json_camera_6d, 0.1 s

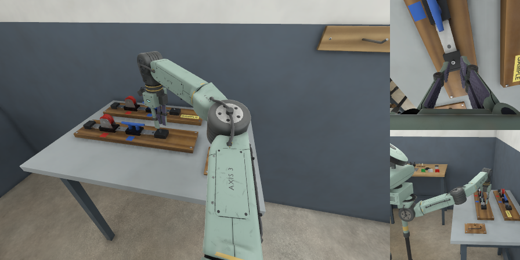R -154 -32 694, 0 81 58, 46 -51 72, 23. Base. Camera 467, 0 -81 -58
{"arm": {"position": [-0.154, -0.032, 0.694], "rotation": [-0.886, -0.270, 0.376, 0.463, -0.513, 0.723], "gripper": 0.023}, "base": [0.000, 0.000, 0.000]}

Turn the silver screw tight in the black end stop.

{"arm": {"position": [-0.154, -0.032, 0.693], "rotation": [-0.985, -0.103, 0.142, 0.175, -0.570, 0.802], "gripper": 0.023}, "base": [0.000, 0.000, 0.000]}
